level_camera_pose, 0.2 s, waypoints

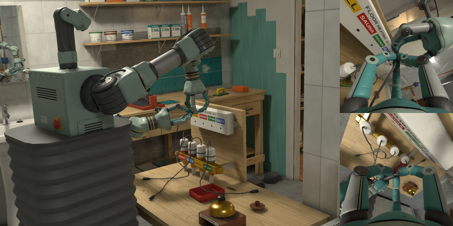R 101 357 1670, 10 99 2, 67 -5 -74, 11, tips 0 -15 131, 11 6 131, -11 6 132. L 63 355 1662, 96 -15 22, -18 -98 10, 1, tips 0 9 144, 8 -4 144, -7 -4 144. Base. Camera 662, -1 20 98, 100 6 0
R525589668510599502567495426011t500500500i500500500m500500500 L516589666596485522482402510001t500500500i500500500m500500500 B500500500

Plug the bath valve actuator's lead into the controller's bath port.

R525589668510599502567495426000t500504498i499499499m504495496 L516589666596485522482402510007t500485491i480512485m520512485
